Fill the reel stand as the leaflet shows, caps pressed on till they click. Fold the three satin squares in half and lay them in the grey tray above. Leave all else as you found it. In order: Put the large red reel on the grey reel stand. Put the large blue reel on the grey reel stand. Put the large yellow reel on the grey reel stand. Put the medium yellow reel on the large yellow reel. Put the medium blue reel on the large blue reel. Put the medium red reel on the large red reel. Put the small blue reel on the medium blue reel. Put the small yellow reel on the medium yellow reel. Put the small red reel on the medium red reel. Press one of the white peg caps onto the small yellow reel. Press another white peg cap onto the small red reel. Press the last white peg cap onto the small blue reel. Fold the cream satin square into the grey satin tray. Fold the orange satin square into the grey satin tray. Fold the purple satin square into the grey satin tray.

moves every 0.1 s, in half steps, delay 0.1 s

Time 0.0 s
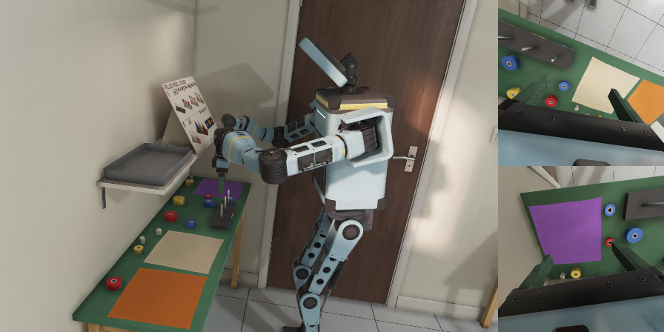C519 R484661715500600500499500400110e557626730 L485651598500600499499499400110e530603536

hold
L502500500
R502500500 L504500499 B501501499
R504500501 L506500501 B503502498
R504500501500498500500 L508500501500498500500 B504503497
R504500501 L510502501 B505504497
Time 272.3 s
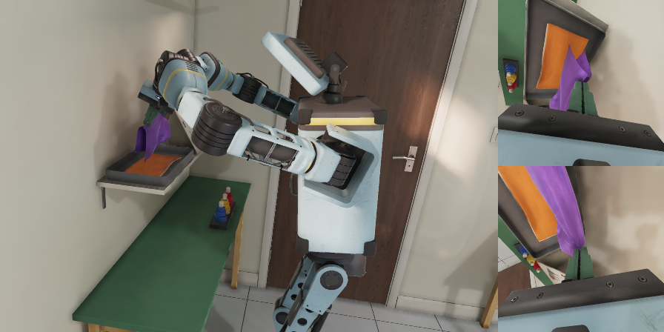C519 R427574575457585530412453506002e503550611 L426574530457586528410458491002e485555453

R482512503 L482506501
R480512503498498502500 L482508501498498502500
R480510503498498502500 L482508501
R480512501 L482508501
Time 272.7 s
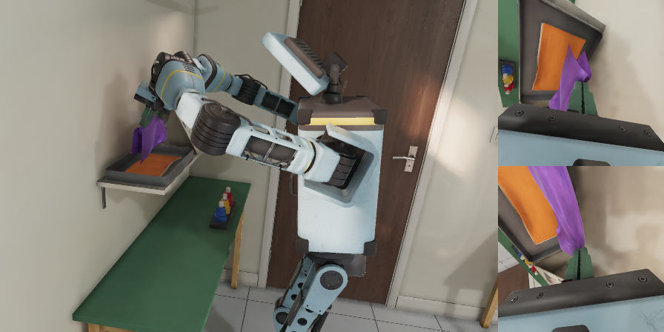C519 R423577575456585528412453506002e502552610 L422576530456586526410457490002e484556455

R480512501498498500500 L480508501498500502500
R480514501 L480508501498498502500
R478512503498498502500 L480508501
R480512503498498502500 L480508501498498502500
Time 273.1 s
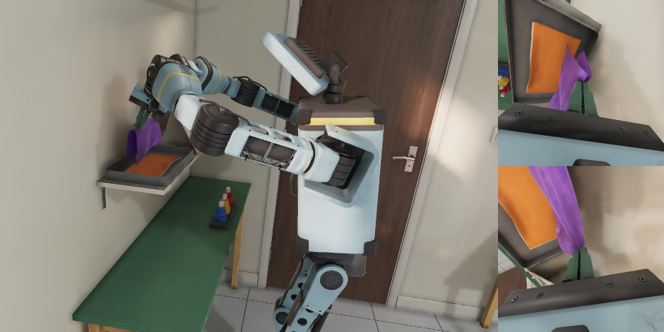C519 R420579576456586526412453505002e501554608 L418577530455586525411456490002e484557457

R480512503498496502500 L482508501
R480512503 L482508501
R480510501 L482508501500500502500
R486508500 L486506500
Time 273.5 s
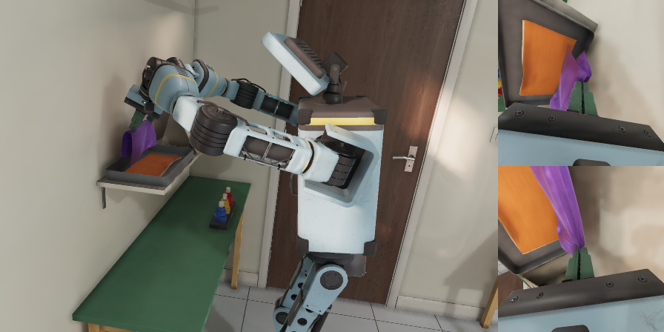C519 R415582577454585525413452504002e501556606 L414579530455586524411456490002e483557459

R490506499498498500500 L490504501498498502500
R496506501 L496504501
R500508502500500500500 L500506502500500500500
R502510500 L500508500
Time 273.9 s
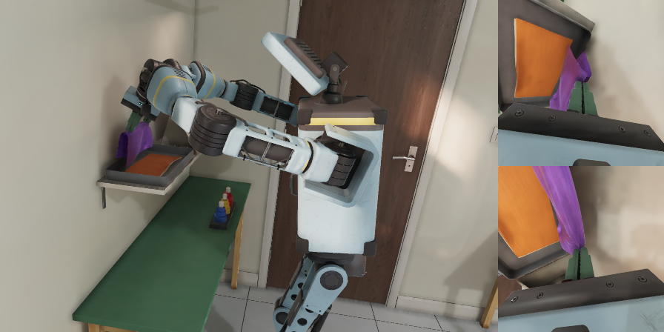C519 R413584576454586524412452504002e500557604 L412580531453585524412454490002e482558460

R502512500500502500500 L500510498500502498500
R502514500500502498500 L502512498
R504518499500502498500 L502516500500502498500
R508520499500502498500 L504518501
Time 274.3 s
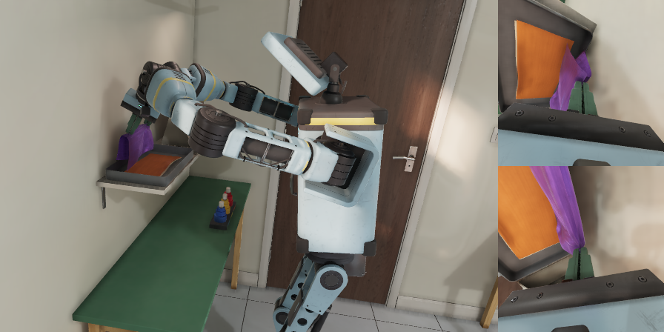C519 R413587576455586524412452505002e500558605 L412582530455586524411455491002e482560459

R510520501500502498500 L506518499502502498500e503502491
R512520498500502498500 L510518499502502498500e502502490
R516518498500504498500 L514518498500504498500
R518520497499504496500 L514522498499504496500
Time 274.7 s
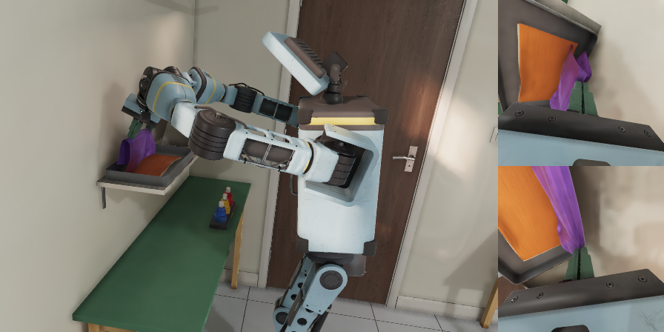C519 R416591576456586525412454506002e500561608 L414586530456586525410457492002e483561457

R518514497499504496500e500498514 L514518496499504496500
R522512497499504496500e502498514 L514516496499504496500
R524514496499504496500e500504512 L516518496499506496500
R522510497499504496500 L516512498499506496500
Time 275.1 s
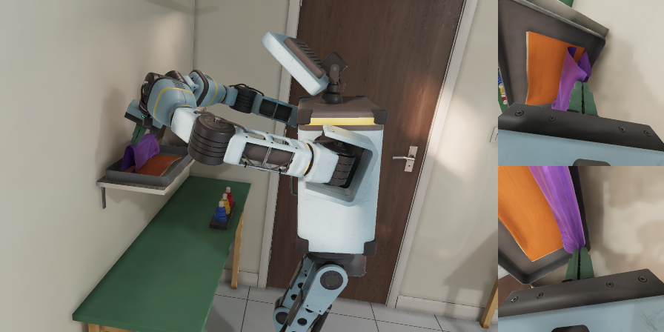C519 R420594576459588526411456509002e500561610 L416590530459588526409459495002e483563455

R522516497499504494500 L514518498499506496500
R519514495497504494500 L512518498499506496500
R519514495497504496500 L514518496501506496500
R522514497499504496500 L514518496501506494500
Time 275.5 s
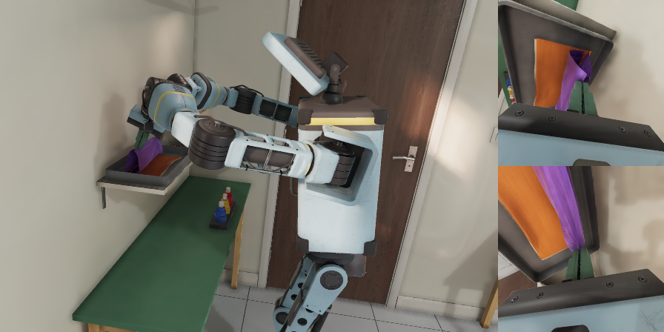C519 R424597575463589526410459512002e500562612 L419594529463589527408461500002e483565453

R522514497499504494500 L514518496499506494500
R520514497497504494500 L514518498497506496500
R520516497497504494500 L514520498499504496500
R520516497499504494500 L514520498499504494500
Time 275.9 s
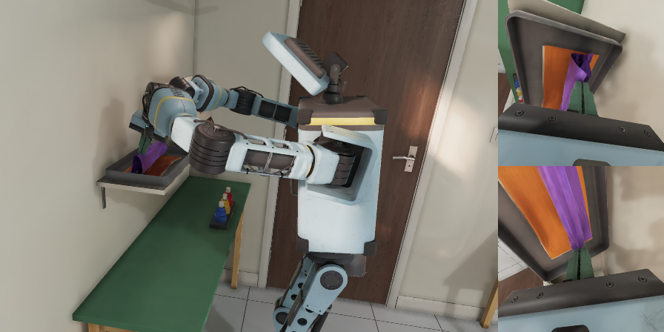C519 R429600574467591526409462515002e500564614 L422598528467590529407465504002e483567451

R519516495499502494500 L514518498497506494500
R519518495499502496500 L514518498497506496500
R520518497499502496500 L512520498497504496500
R518518497497502494500 L512520496497504496500
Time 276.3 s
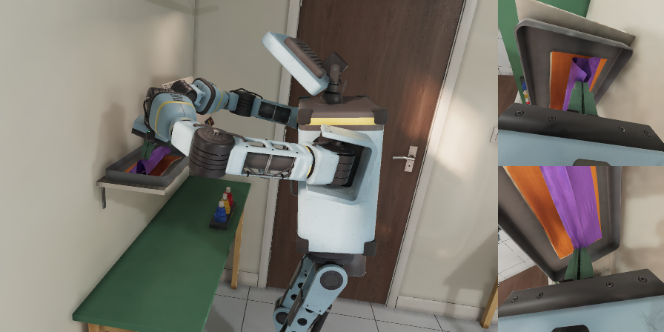C519 R433603573471592526408466517002e500566615 L425602528471591529406468508002e483569450

R516518498497502494500 L512520496499504496500
R516518498499500496500 L514520498499504496500
R518518495499500496500 L514520498499504496500
R516518498499500496500e501502508 L512518498499504496500
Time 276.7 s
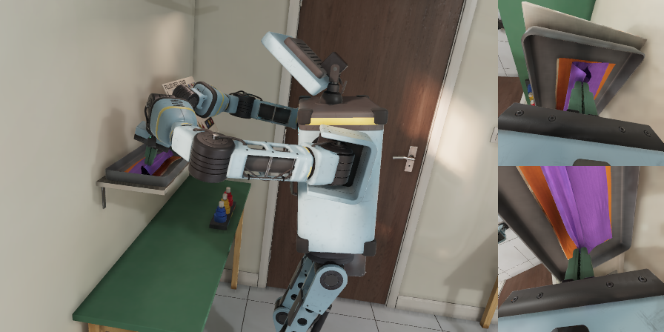C519 R437608572474593525407469519002e500569617 L428607527475593529405471511002e484571448

R514516498497500496500 L510518499
R510512499 L510514499500502498500e503498495
R510510499500500498500 L508510499e503496495
R508508499500500498500 L504506499500502498500
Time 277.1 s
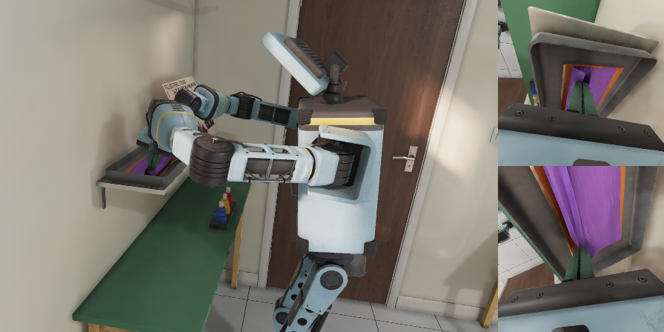C519 R440611572476594524406471519002e500569619 L430610527477593529405473513002e484572447

R504508499 L504510497
R500502498
L500500500
R502500500
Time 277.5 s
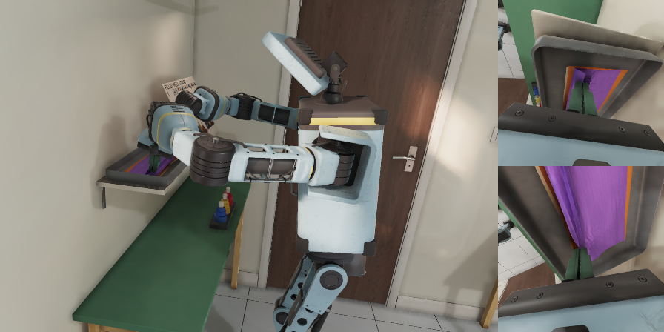C519 R441612572477594524406472519002e500570619 L431611527478593529405473514002e484572447

hold
hold
hold
R498502500
R496504503 L498502502
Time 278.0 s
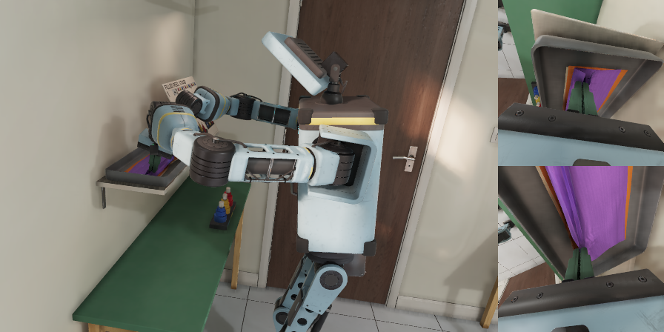C519 R441612572477594524406472519002e500570619 L431611527478593529405473514002e484572447

L496502503
hold
R498500500
hold
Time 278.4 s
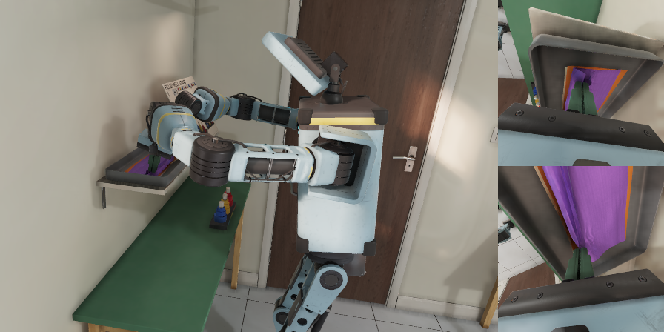C519 R440613572477594524406472519002e500570619 L431612527478593529405473514002e484573447

hold
R504500499
R506500499
R508500499 L502500498
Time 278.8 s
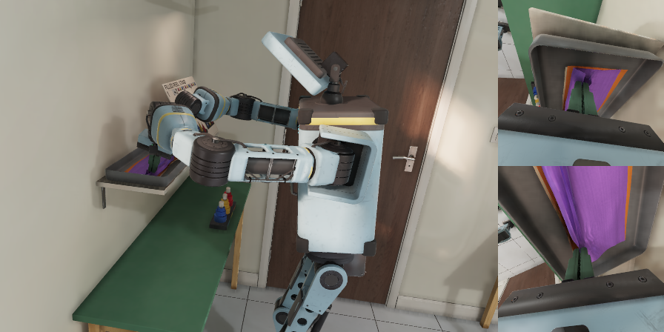C519 R441613572477594524406472519002e500570619 L431612527478593529405473514002e484573447

R510500497
R510500497
R510500497 L502500500
R510498497
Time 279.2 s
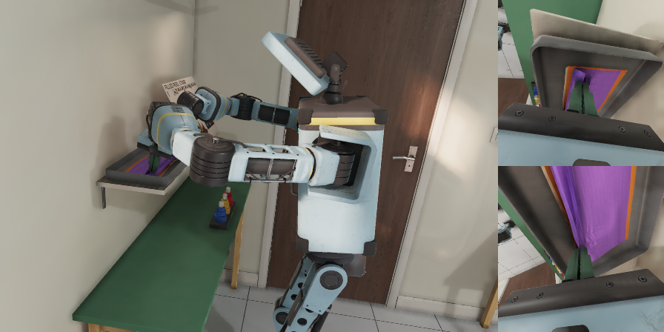C519 R442612571477594524406472519002e500570620 L431611527478593529405473514002e484573447

R508498497
hold
hold
hold
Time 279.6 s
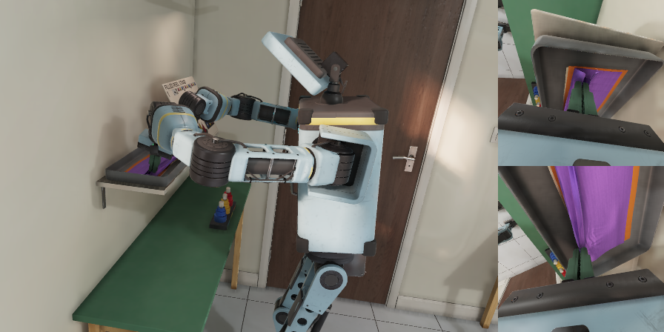C519 R444612571477594524406472519002e500570620 L431612527478593529405473514002e484573447

R500500500500500500514 L500500500500500500514
hold
hold
hold
R500498502 L502498500
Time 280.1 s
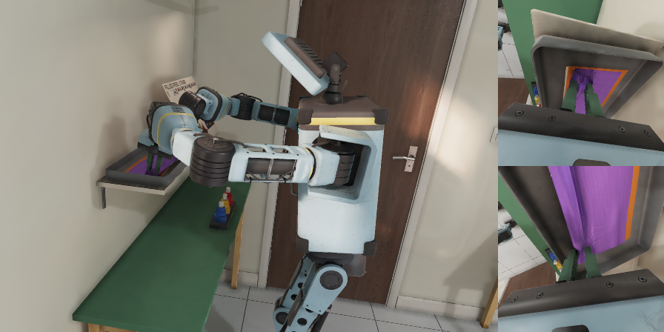C519 R444612571477594524406472519016e500570620 L431611527478593529405473514016e484573447

R500492502 L506492499
R500482502500498502500 L512484496500500502500
R500476502 L516478496499498504500
R502472502501496504500 L516474498499498504500
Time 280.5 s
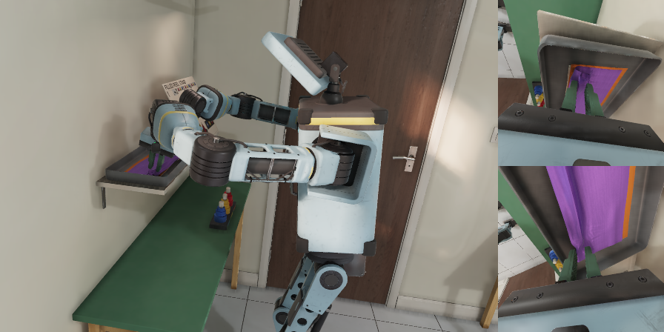C519 R444610571476594524406471518016e500570621 L433609526477593529405472514016e485572446

R502472502499494504500 L514472500499496504500
R502472502499492506500 L512472498499496506500
R504472499499490506500 L510470499499496506500
R504472497497490507500 L510470499499496506500
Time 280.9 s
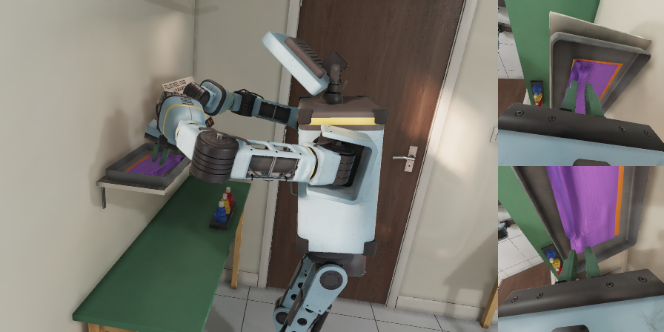C519 R445603571470593521406467513016e502566623 L436602526472592527406468511016e486568444

R504472499497492505500 L508470499499494506500
R504474501499492504500 L508474499499496506500
R502480500499492504500 L506480499499496504500
R500488498 L504488499
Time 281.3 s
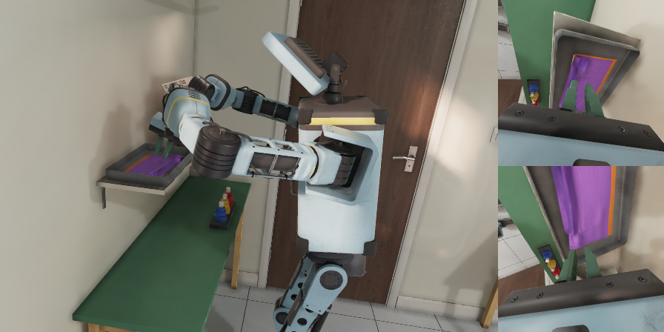C519 R445598571466592518407464508016e502565625 L438597525467591525407464508016e486566443

L502494500
hold
hold
hold
R509500503500496500504 L506500497500498500505
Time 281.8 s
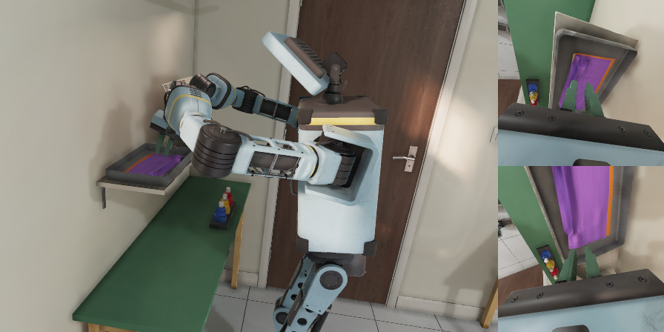C519 R445597571465592517407464507016e503564626 L438596525467591525407464508016e487565443

R517498508498492500513 L515500492500498502514
R528498512498490502500e511496535 L524498486498496502500
R536498513498486502512 L534498483498494500511e511490480
R541496516498482500500 L539500480498492500500
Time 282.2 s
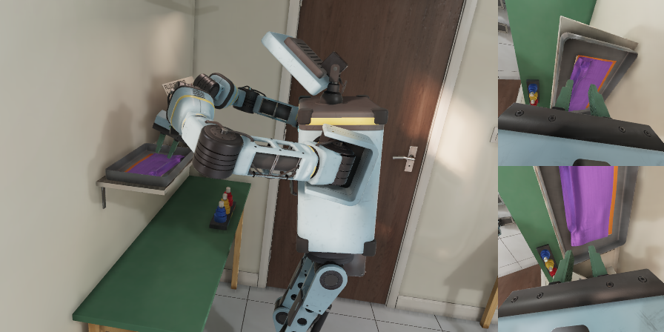C519 R449596572464592515407463503029e504564630 L441596524465591524407463506030e488565441

R545496518498480500511 L541498478498490500511
R543500520498480500500 L539502476496490501500
R542502522498480500511 L537504476496490501511
R538508527500480500500 L533508475498490498500
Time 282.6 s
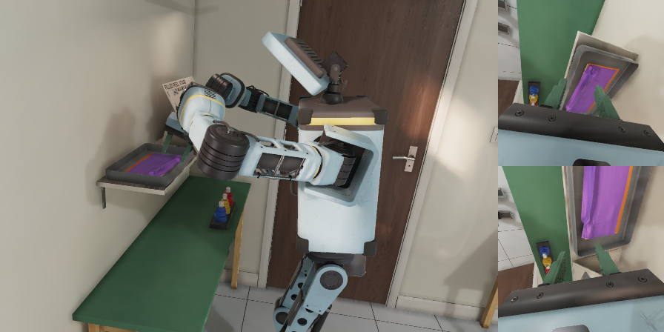C519 R458596576461592508408462490052e508565640 L449596519463591520407462500052e491563436

R537514529502480500511 L528512472498490498511
R535516531504482499500 L526516470498490500500
R533516533504482499511 L526518470498488500511
R532516536504480501500 L524518470498488498500
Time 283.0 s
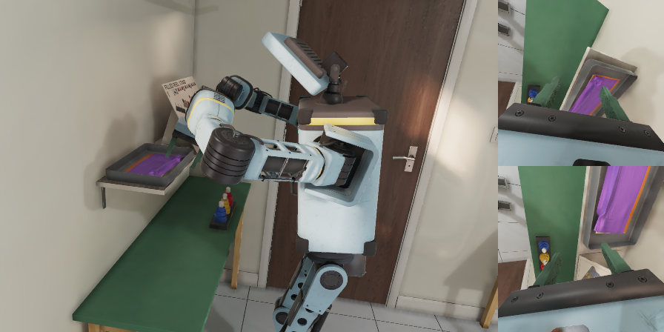C519 R466598582460591503411462476074e514568650 L456598513461591515408462494074e494564431

R532518536504480501511 L524516472498488498511
R534518535504480499500 L524518472498488500500
R533518533502482500509 L524518470498488500509
R531516532502482502500 L522516472498488498500
